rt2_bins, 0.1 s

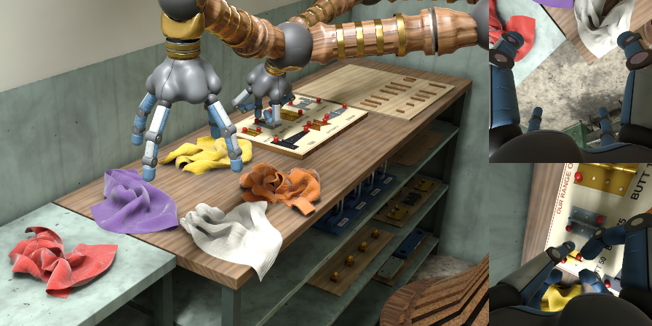R 725 110 66, 37 -25 -90, -74 51 -44, 15, tips 0 -1 179, 34 0 132, 0 34 132, -34 0 132. L 519 800 259, 0 0 -100, 0 -100 0, 195, tips 0 110 179, 110 0 179, 0 -110 179, -110 0 179. Base. Camera -96 1694 746, 43 -79 -43, -87 -49 2

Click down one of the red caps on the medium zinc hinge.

0 132 122 126 128 128 128 236 128 128 128 128 128 128 128 128 128 128 128 128 128 128 128 128 128 128 0 128 128 128 128 128 128 128 128 128 128 128 128 128 128 128
